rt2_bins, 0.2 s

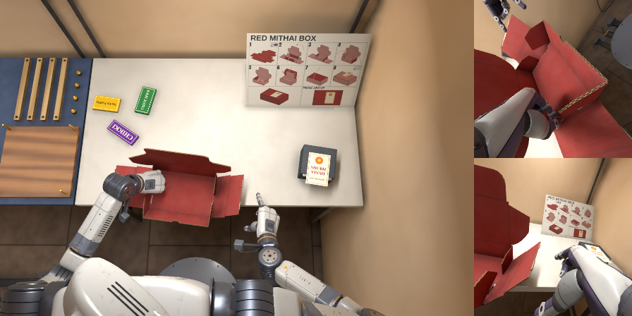R 341 -247 901, 37 34 -86, 90 -35 25, 72, tips 15 -12 123, 16 105 124, 6 44 74, -10 40 66, -22 39 59. L 454 103 840, 39 22 -89, -1 97 23, 0, tips 16 -41 124, 17 -52 125, 7 -45 63, -10 -43 56, -22 -42 51. Base. Camera 131 -194 2188, 29 0 -96, 0 -100 0

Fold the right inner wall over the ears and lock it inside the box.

0 128 128 128 128 128 128 64 128 128 128 128 128 128 128 128 128 128 128 128 128 128 128 128 128 128 128 128 128 255 128 128 128 128 128 128 128 128 128 128 128 128 128 128 128 128 128 128
